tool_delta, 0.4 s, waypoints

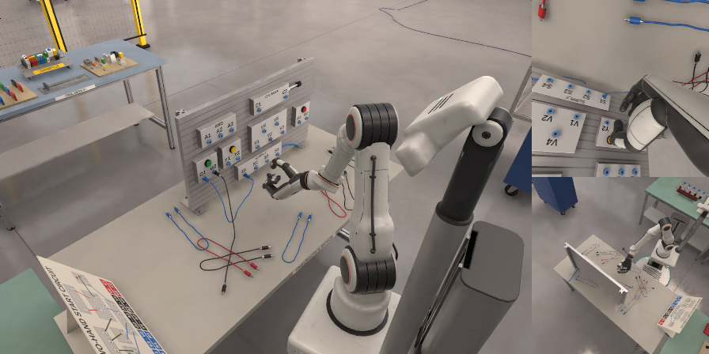R 17 897 1164, -67 -11 73, -28 95 -12, 10, tips 25 44 155, 25 89 157, 9 62 105, -14 57 93, -31 55 84. Base. Camera 1093, 0 63 78, 100 -1 0

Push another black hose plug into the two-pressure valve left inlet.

R492555457492554521500t500500500i500500500m500501500r500500499l500500500 B500500500
